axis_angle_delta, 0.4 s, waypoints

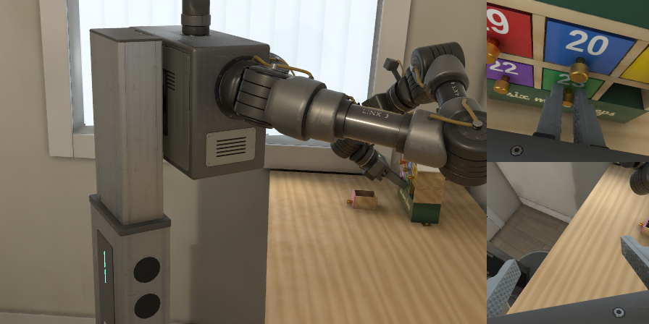R 388 -175 331, -10 78 -62, 99 12 -1, 110. L 712 -26 78, 69 -46 -56, -56 -83 0, 12. Base. Camera -559 -1206 693, 49 81 -32, 86 -51 4

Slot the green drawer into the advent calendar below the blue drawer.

right position: 0.4 -0.2 -0.2; rotation: 0.52 0.85 0.01 0.3
left position: -0.4 0.2 -0.2; rotation: -0.33 -0.95 0.02 0.5; gripper: 3.4
base: 0.1 0.0 -0.1
